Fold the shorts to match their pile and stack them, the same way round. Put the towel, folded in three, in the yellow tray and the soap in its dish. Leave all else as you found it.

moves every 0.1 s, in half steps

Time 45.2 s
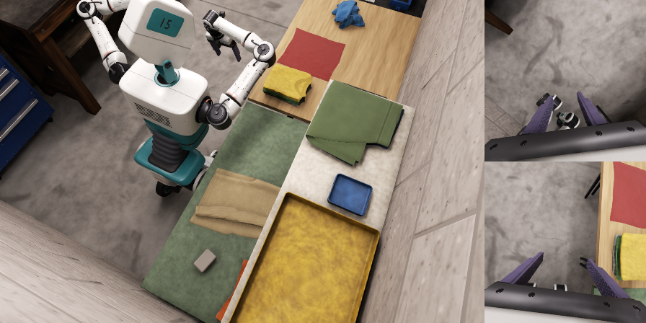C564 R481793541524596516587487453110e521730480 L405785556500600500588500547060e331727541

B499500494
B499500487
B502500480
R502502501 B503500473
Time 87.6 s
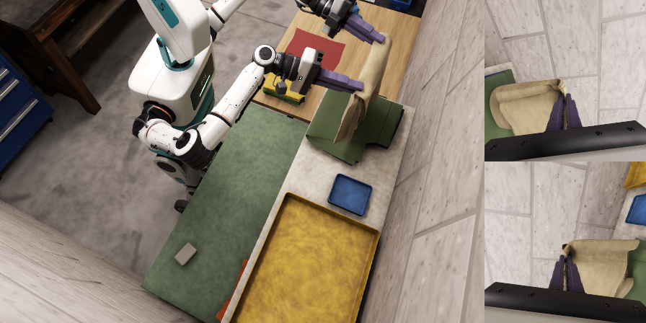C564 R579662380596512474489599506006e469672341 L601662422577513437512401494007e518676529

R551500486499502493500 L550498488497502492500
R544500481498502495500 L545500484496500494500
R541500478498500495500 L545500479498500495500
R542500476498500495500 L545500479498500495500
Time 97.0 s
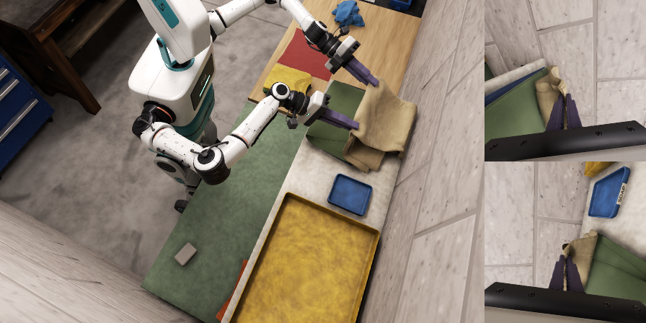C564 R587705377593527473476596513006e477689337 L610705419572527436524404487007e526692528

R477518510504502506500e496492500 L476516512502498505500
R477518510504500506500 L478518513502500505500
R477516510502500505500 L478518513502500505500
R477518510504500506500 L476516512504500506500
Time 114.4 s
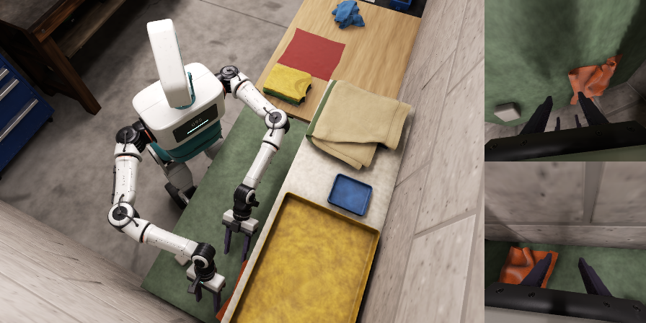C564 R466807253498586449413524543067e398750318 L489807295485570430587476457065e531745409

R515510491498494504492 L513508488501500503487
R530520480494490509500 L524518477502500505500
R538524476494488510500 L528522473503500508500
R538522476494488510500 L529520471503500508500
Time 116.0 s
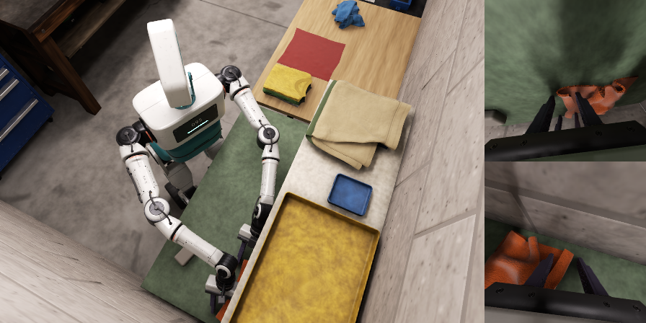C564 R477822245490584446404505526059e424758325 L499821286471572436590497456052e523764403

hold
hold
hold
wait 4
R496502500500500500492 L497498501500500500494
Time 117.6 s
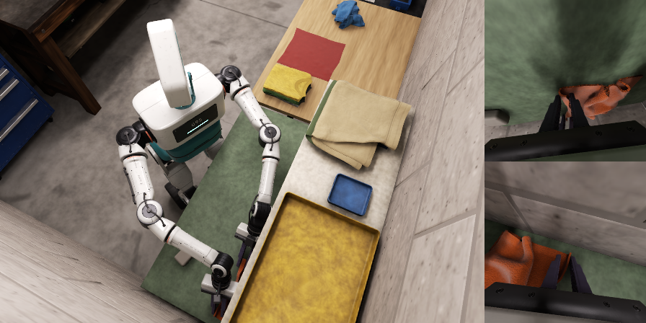C564 R474822246490583446404505526023e418757323 L496821287472572436590496456022e525764404

R492500503500500500493 L495500502500500500494
R493500501 L495500502
R493500501 L495500502
L495500502
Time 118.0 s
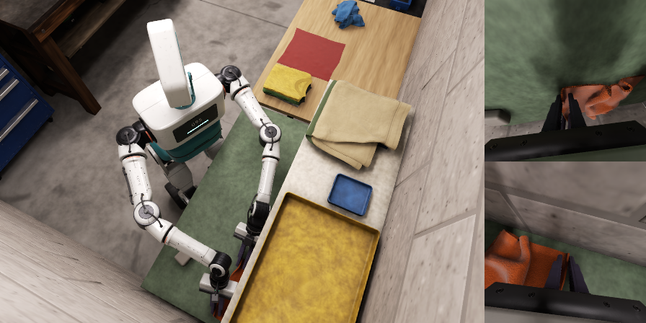C564 R472822246490583446404505526016e416757322 L495821288472572436590496456016e525763405

L497500501
hold
hold
R495502502500500500492 L494500504500500500484
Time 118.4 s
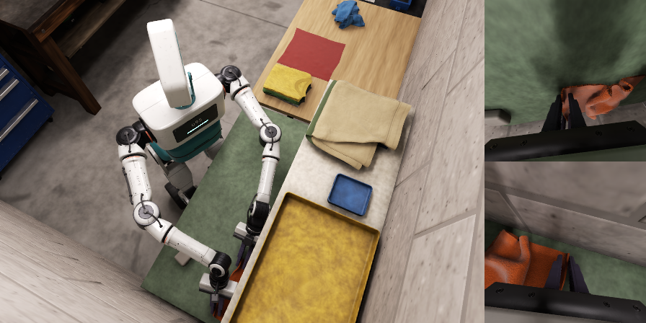C564 R472822246490583446404505526016e415757322 L495821288472572436590496456016e525763405

R490502503500500500492 L490500504
R491500501500500500492 L492500503
hold
R499500502502500501495
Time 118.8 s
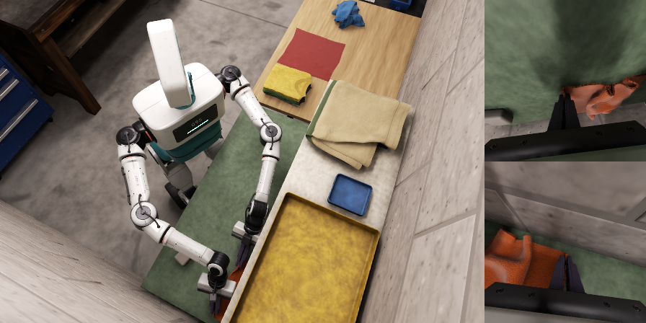C564 R471822246490584446404505526006e413757321 L493821289472572436590496456003e526763405

hold
R500500500
hold
R498502499500500500500
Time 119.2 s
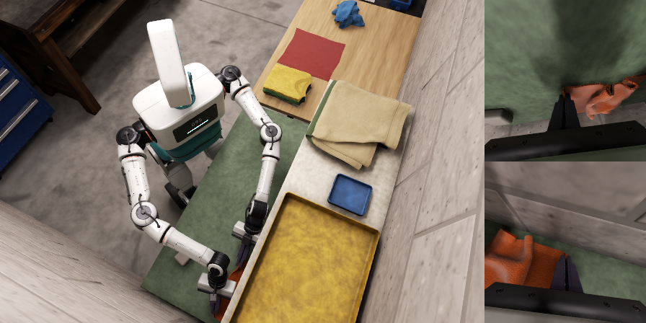C564 R471822247490584446404505526003e414756321 L493821289472572436590496456003e526763405

hold
hold
R500502500
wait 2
R496488505500502494500 L496486505498500495500
R492474510500502489500 L491472511496500488500
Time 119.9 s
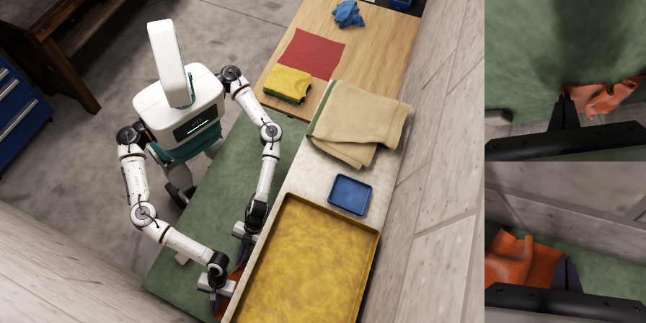C564 R470821247491584446404507527003e412756321 L493820289473572436590495456003e527761405

R489466511499502487500 L485464516495500485500
R491466511500502485500 L484466517493500486500
R491466511500502485500 L487468516493500486500
R492466514499504487500 L487466516494502487500
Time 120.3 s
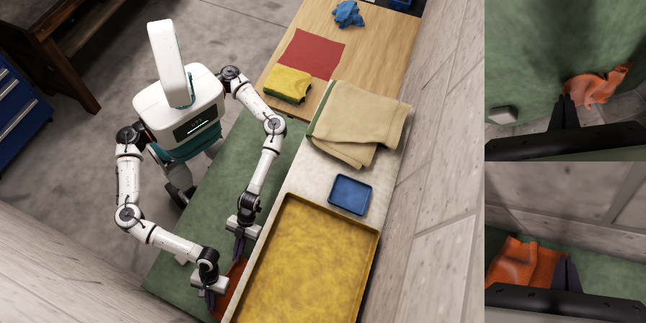C564 R468813250499584446405517528003e401752318 L490813293481571432589483457003e530751407

R493462517498504488500 L490462520496500490500
R494456519497502490500 L495458524497500490500
R494456521497502490500 L495454524497500490500e507454514
R494456521497504490500 L493454523495500491500e505450515
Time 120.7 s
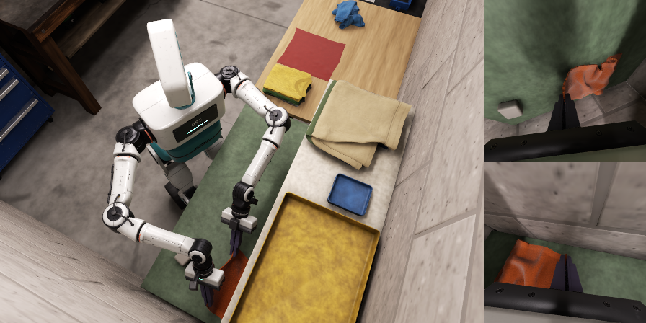C564 R467804254505583444408525529003e393749318 L488804297486570430587475458003e532742410

R494454521497504492500 L493456523495500491500e505456515
R493454523497502492500 L493456523497502492500
R493456523497502492500 L493454523497502492500
R492456520497502490500 L495454522497500492500
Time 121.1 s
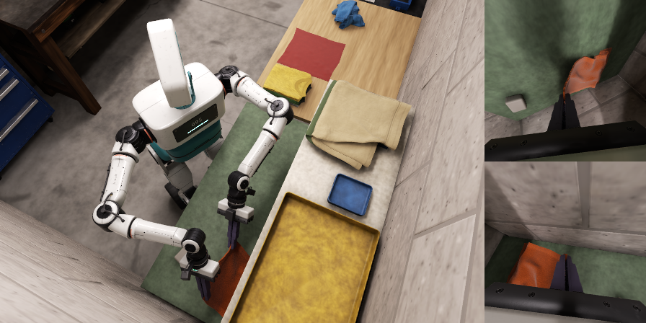C564 R465794259509581442410532530003e387746318 L487794302490568428585468458003e533733414

R494454521497502490500 L494454521497500492500
R495456522497504492500 L493456523497500490500
R500456522498504495500 L500456522497500492500
R506458522500502496500 L507458520498500495500
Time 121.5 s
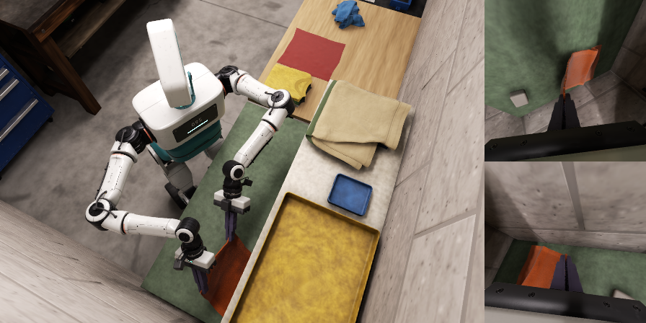C564 R464784264512579440413537532003e383743319 L486784307494567426583462459003e533726417

R511458522500500496500 L509460521499500497500
R509460521500500496500 L509458521497500497500e505470524
R510458519498502495500 L509458521498500495500
R509458521 L509458521
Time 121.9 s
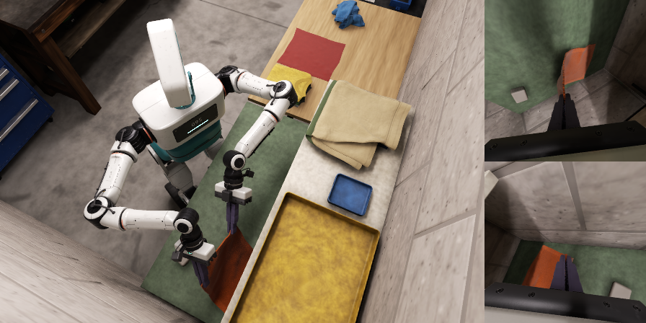C564 R466775268514578439414541532003e384739319 L488774312496566425582459460003e535720422

R509458521499502497500 L509458521500500496500
R509458521498502495500 L509458521498500495500
R509458521 L509458521
R509458521500500496500 L509458521497500497500
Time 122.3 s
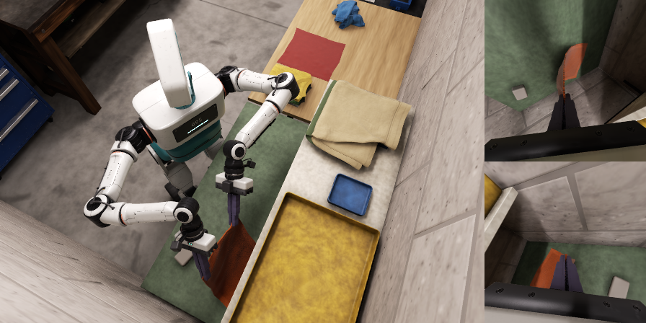C564 R468766273516577438416543532003e386735320 L490765317498565424581457460003e537716428

R510458519500502496500 L509460521498500495500
R510458519498502495500 L507458520
R509458521 L509456521499500497500
R509458521499502497500 L509458521497500497500
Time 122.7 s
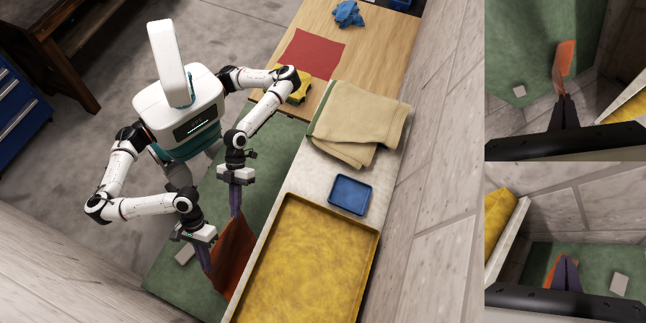C564 R470757277518576437417546532003e388731321 L492756321499564423580454461003e538712433

R513460522500502496500 L513460520
R517460522 L515460521499500497500e503484529
R517460522498500499500 L519460523e503484529
R517460522498500499500 L519460523
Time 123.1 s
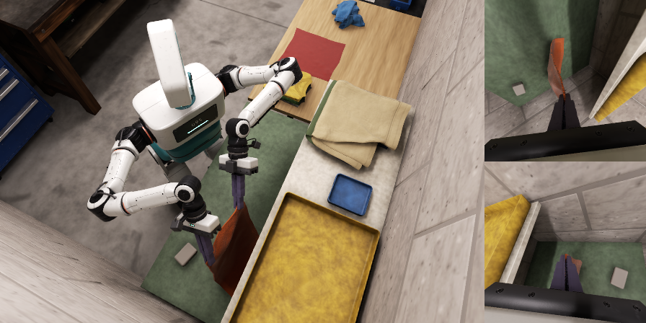C564 R473748282518576437418547533003e392727323 L495747326500563423579453461003e539709439

R517460522 L519462523501500498500
R519462523499500497500 L517460522499500497500
R519460523 L517460522
R517460522 L517460522
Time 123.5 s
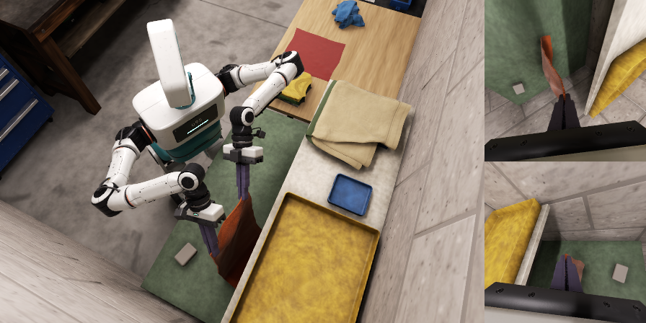C564 R477739287519575437419548532003e397722325 L499738331501563422579452461003e541707445

R517460522 L519462523
R519462523499500497500e515464521 L517462522499500497500
R519460523e511458526 L517460522
R516460524e515464526 L516460524
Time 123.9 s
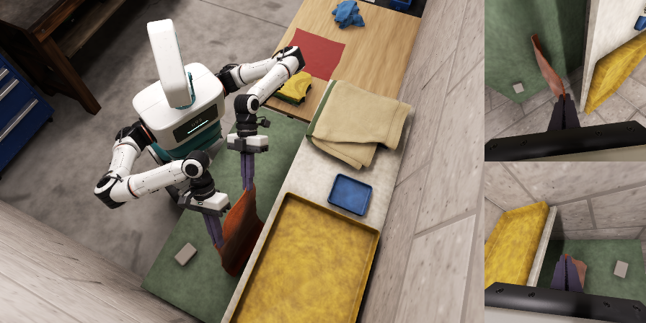C564 R481730292519575436419549532003e401714330 L502730336501563422578451462003e542706449

R519462523e517466526 L519460523
R517460522499500497500e515464528 L519460523
R517458522e517470526 L517460522499500497500
R517464522e521478524 L515464521
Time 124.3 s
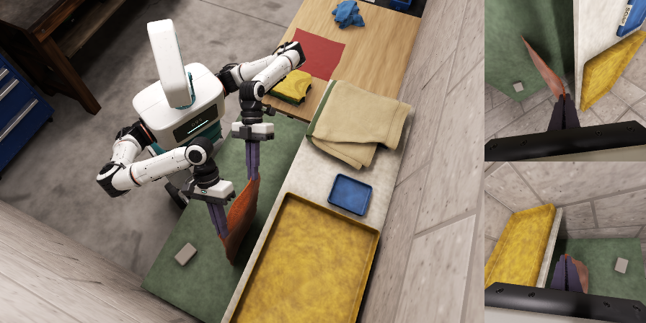C564 R485721298520574436419550532003e405707336 L506721341502563422578450462003e542705454

R512478513 L510478513
hold
hold
hold
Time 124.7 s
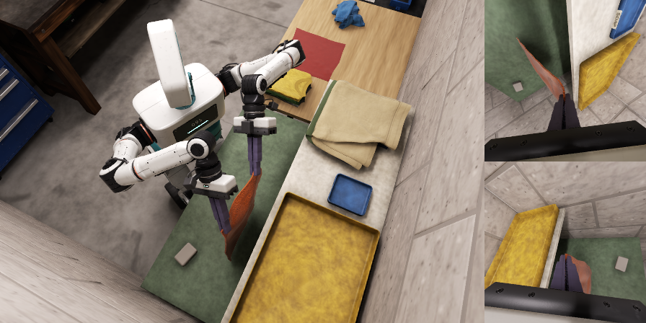C564 R486719299520574436419550532003e407705338 L508718343502562422578450462003e542705455

L500500500
hold
hold
hold
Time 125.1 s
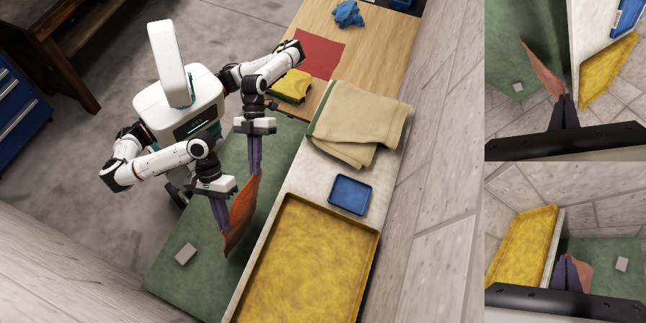C564 R486719299520574436419550532003e407706338 L508718343502562422578450462003e542705455

hold
hold
hold
hold
